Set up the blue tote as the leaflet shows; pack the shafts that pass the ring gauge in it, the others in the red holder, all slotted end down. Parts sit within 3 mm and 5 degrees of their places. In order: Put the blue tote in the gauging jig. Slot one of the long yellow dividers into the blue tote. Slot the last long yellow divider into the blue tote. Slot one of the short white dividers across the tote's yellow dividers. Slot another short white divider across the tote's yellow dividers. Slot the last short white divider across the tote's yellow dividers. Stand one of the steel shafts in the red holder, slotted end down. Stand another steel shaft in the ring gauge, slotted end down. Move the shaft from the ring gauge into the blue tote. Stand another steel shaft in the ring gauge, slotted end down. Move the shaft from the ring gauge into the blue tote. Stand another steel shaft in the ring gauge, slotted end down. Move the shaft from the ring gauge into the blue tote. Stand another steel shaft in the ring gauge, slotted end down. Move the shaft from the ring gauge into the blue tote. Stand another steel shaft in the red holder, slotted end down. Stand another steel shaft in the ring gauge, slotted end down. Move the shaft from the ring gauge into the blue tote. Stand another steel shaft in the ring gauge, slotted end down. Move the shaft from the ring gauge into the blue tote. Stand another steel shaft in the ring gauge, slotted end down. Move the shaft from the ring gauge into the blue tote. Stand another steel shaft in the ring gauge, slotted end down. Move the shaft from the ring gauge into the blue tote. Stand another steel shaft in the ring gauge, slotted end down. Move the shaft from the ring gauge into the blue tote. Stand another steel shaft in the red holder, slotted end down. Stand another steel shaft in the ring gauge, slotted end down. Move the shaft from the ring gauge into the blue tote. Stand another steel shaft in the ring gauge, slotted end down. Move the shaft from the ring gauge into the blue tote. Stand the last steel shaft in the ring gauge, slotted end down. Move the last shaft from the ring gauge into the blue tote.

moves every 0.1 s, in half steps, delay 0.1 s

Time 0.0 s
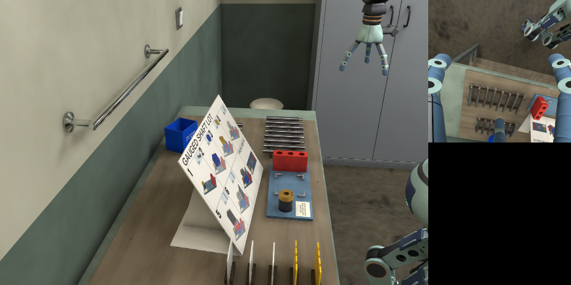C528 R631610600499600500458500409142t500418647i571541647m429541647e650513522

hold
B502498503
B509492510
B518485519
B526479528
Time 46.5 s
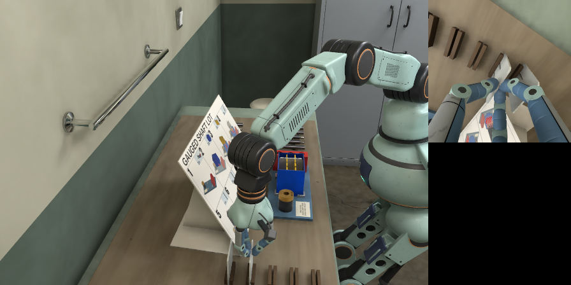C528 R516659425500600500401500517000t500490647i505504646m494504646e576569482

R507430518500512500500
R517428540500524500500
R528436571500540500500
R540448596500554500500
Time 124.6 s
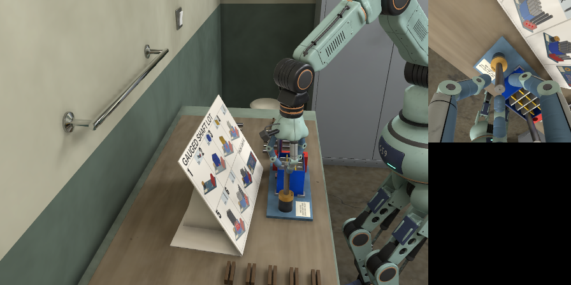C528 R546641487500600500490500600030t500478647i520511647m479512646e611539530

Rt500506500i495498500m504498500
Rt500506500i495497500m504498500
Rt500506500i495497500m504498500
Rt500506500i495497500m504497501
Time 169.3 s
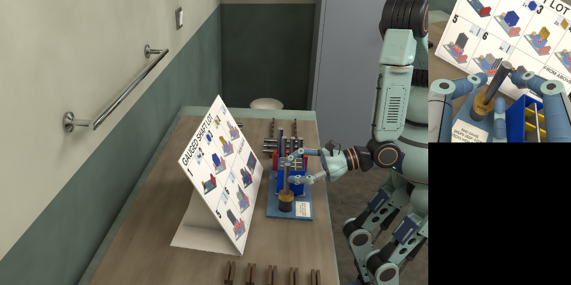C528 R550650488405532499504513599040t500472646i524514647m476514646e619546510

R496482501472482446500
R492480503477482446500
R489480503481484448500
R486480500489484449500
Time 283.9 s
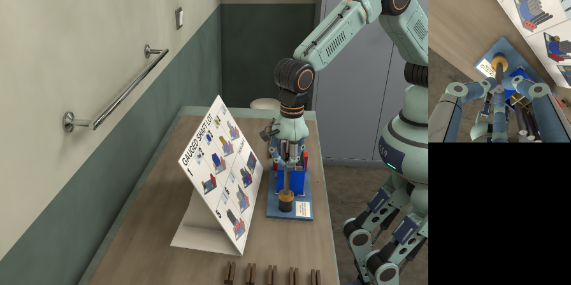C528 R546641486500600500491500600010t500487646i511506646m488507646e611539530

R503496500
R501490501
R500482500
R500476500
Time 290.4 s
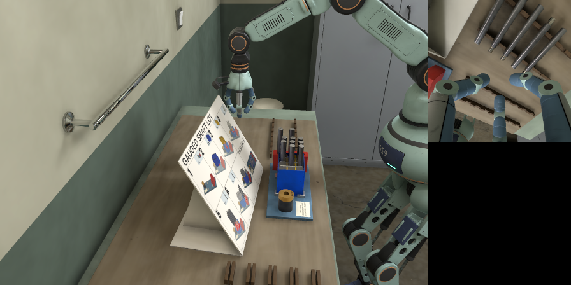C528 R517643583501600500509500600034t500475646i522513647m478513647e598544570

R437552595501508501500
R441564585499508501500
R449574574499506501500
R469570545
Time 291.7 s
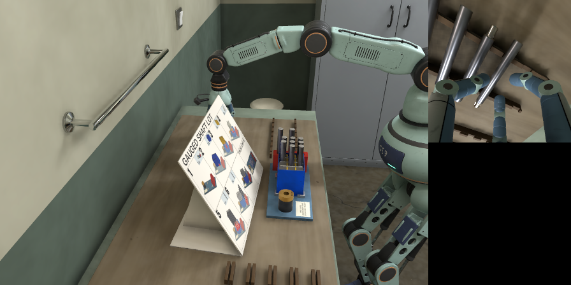C528 R502669606500600500515500599034t500475646i522513647m478513647e582582585

R500522500
R500508500
hold
hold
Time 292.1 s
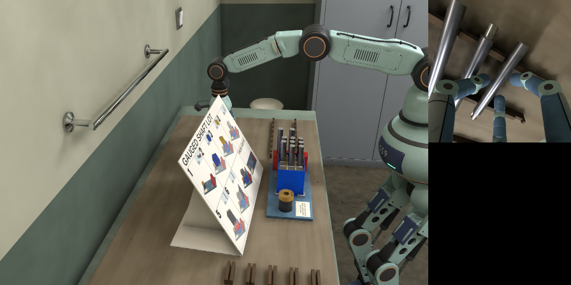C528 R502674606500600500515500599034t500475646i522513647m478513647e581584585

Rt500505500i495497500m505497500
R497500500
Rt500505500i495497500m505497500
Rt500505500i495497499m506497499
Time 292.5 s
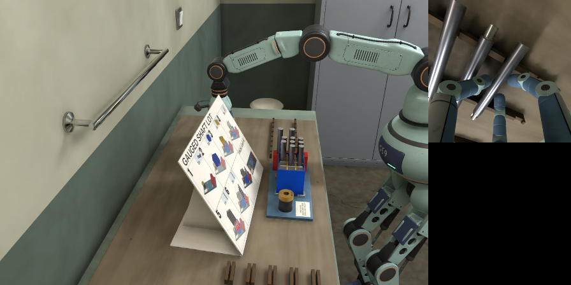C528 R501674606500600500515500599026t500479647i518511647m482511647e581585585

Rt500503500i495497499m505497499
Rt500499500i495497500m503498500
Ri495497500m500499500
Rt500500499i495496499
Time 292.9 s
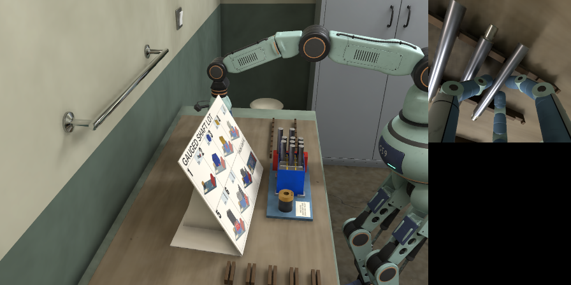C528 R501674606500600500515500599020t500479647i514509647m486509647e581585585

Ri495496499
Ri495496499
Ri495496500
Ri495496499
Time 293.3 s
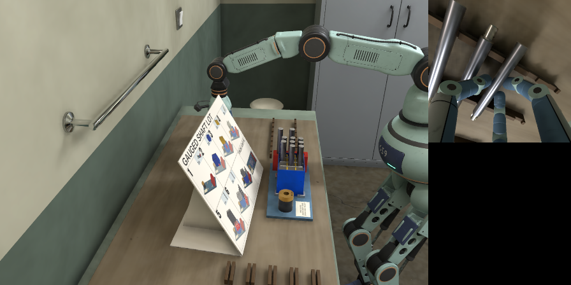C528 R501674606500600500515500599018t500478647i510507648m485509647e581585585

Ri494495499
Rt500506498i492494495m507496497
Rt500516493i482488486m518490489
Rt500524487i473482476m527485480
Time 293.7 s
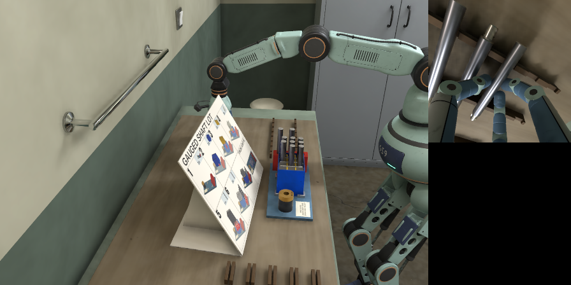C528 R501674606500600500515500599013t500478647i506506647m488507646e581585585

Rt500526486i475482477m523485482
Ri477482479m523486482
Rm522486483
hold
Rt500525486
R500494500
R500472500
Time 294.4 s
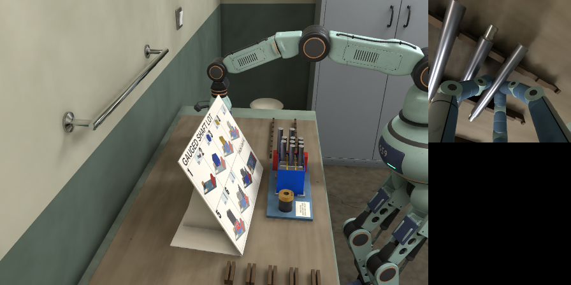C528 R501674606500600500515500599008t500480646i503506645m493505643e581585585

R501448499501502501500
R510436487497502506500i478481480
R518432470494504511500
R528436449492506520500
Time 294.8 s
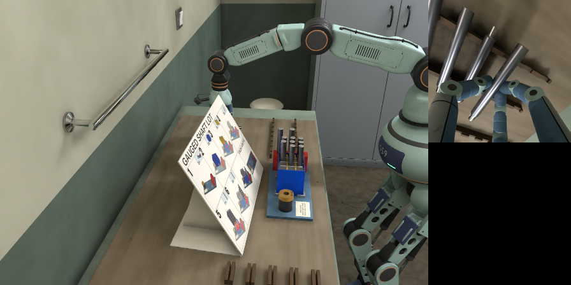C528 R502665605498600499516501599008t500480646i503506645m493505643e583576584

R539446429492508528500
R548452412493512533500
R552454402494514537500
R553458395497512540500
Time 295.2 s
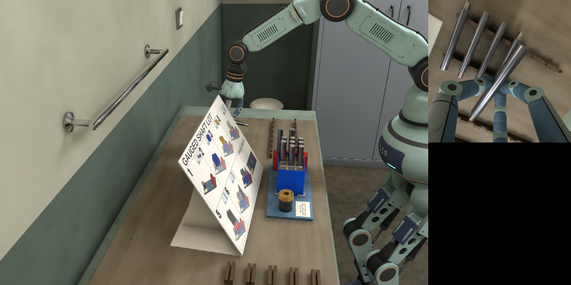C528 R509653590478597495522510597007t500480646i503506645m493505643e596548577

R552458394500510540500i479480480
R548458392503508540500
R544456391503506540500
R539456390504502538500
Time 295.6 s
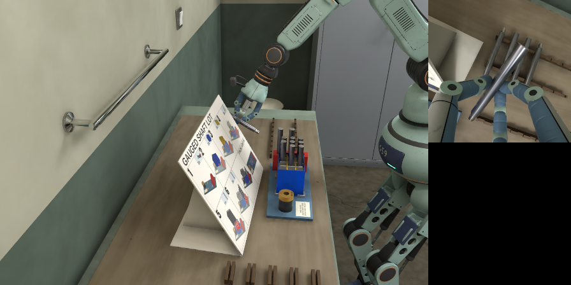C528 R519644567449586498525517595007t500480646i503505645m493505643e613529564

R535456391506500537500
R534456387506498537500
R532458385506498537500i480480481
R532464385506498537500
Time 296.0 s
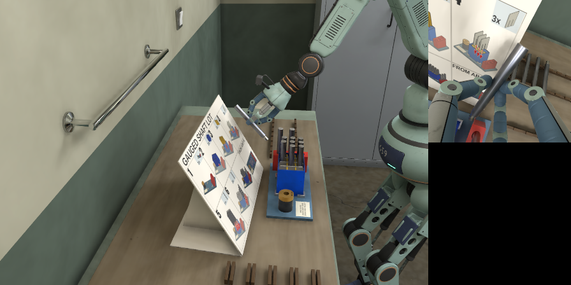C528 R527634543427568502521520596007t500480646i503505645m493505643e624522554

R534470387509496537500
R538480383511498540500
R542492381514500542500
R545512384518502544500
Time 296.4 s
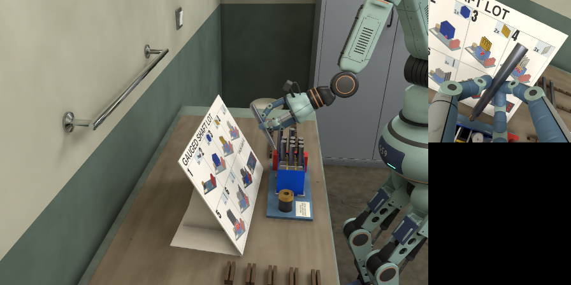C528 R534627518411545505514519597007t500480646i503505645m493505643e626524541

R546530388523506545500t499526485i481480481
R546554402524508544500
R541570422524508538500
R527570453517506525500
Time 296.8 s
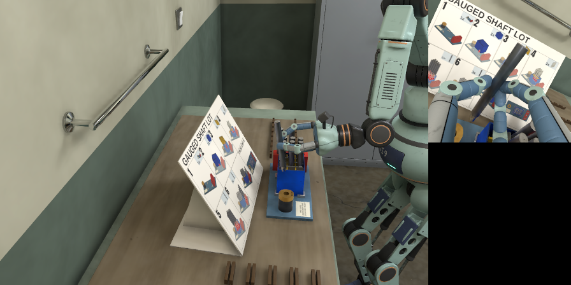C528 R544632495402513513514507599007t500480646i503505645m493505643e620542513

R513558482509502511500
R504532499503500503500
Rt499526485i482479482
hold
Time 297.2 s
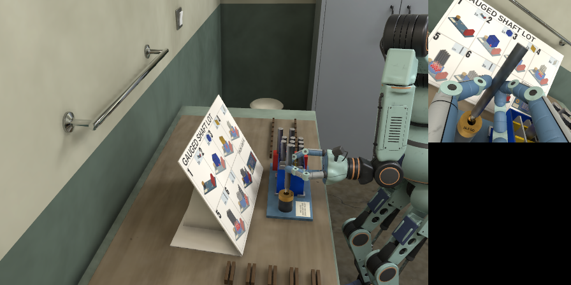C528 R548644489401500516516500599007t500480646i503505645m493505643e618560500

hold
R496502501504500499500
R496502501506500497500
R497502500
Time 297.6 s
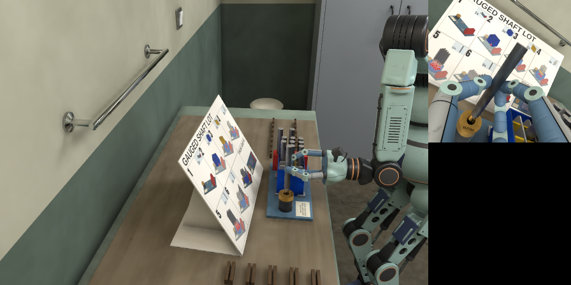C528 R548644489401500516516498599007t500480646i503505645m493505643e617560500

R500504500
R500510500
R500512500
R499508501
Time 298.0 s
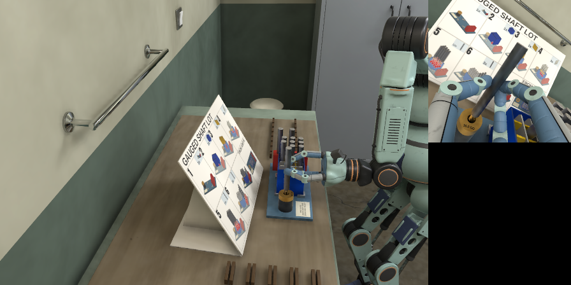C528 R548646489401501516516498599007t500480646i503505645m493505643e617560500

Rt499527484i483479483
R500500500
hold
hold
R503506500500500506500
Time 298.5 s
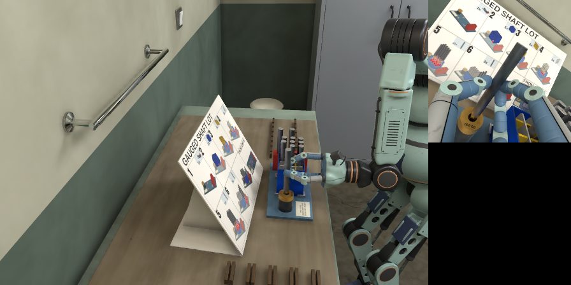C528 R547646489401501516516498599007t500480646i504505645m493505643e617562500

R503514500500500511500
R503516500500500511500
R503512500500500508500
R507508499501500510500t499527484i484478483m522486482
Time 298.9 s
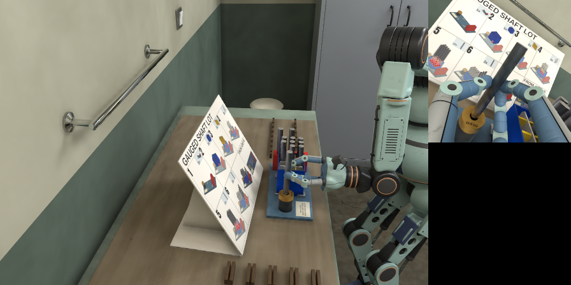C528 R548649489401495516517499599007t500480646i504505645m493505643e615567498

R510506499501500513500
R510506499501500513500
R508506497501500510500t499527484i484479484m521487483
R507506499501500507500t500525487i474483477
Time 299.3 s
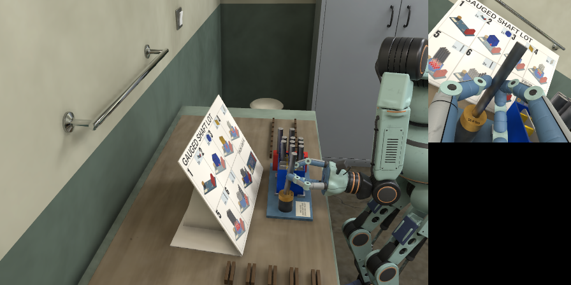C528 R550650489402487516517499599007t500480646i504505646m494505643e615573495

R506504500
R500502500500500497500
R494502500499500490500
R492500503499500484500i475482477m521486483
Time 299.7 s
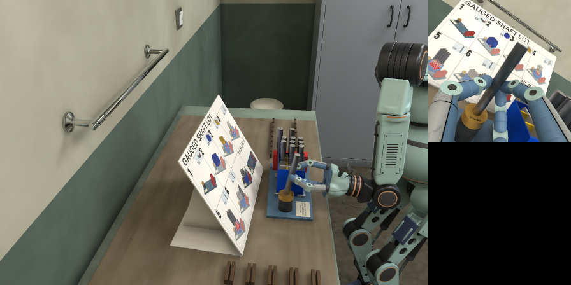C528 R550650488403484516517499599007t500480646i504506645m494506643e615575495

R489500503499500482500
R489500503497500483500
R493498501497500486500
R496496501499500490500
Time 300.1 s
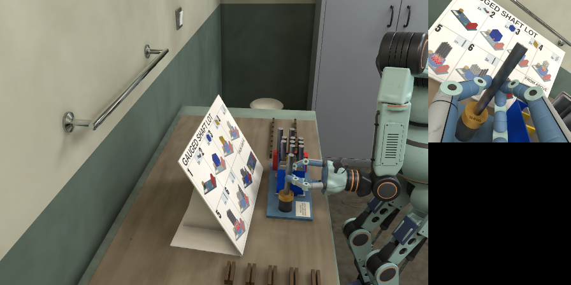C528 R548651489401496516517499599007t500480646i503505645m493505643e615568497

hold
hold
hold
R500508500
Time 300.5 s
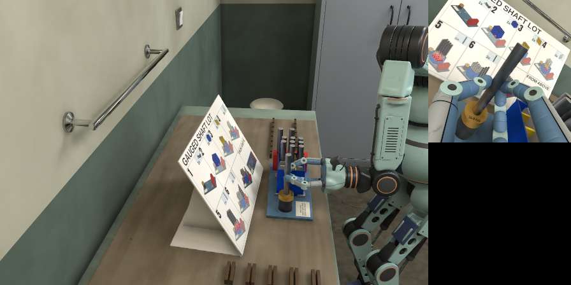C528 R548651489401501516516499599007t500480646i503505645m493505643e616565498

R500516500
R499522499
R499526499
R500526500
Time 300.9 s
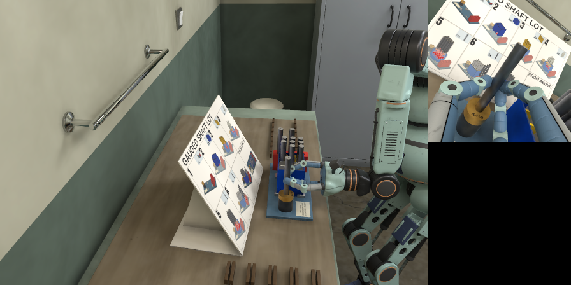C528 R548654489401501517517499599007t500480646i503505645m493505643e615568497

R500518500
R500510500
hold
hold
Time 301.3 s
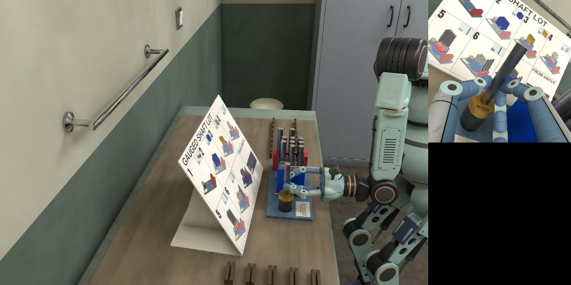C528 R548658489401501517517499599007t500480646i503505645m493505643e614572496

hold
R500498500t500513494i486490490m512493492
Rt500499500i499500500m501500500
Rt500498500i502501500m498501500
R500498500t500496500i504502500m497502500
Rt500491500i514507500m490505501
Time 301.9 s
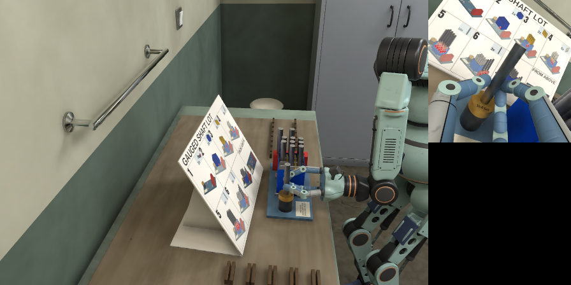C528 R548658489401501516516499599012t500477647i505507646m491507644e614572496

R500496500t500488499i517507500m487506502
R503482500497496494500t500494500i516506501m488506503
R508468500494492486500t500502500m492504502
R516468501486484472500
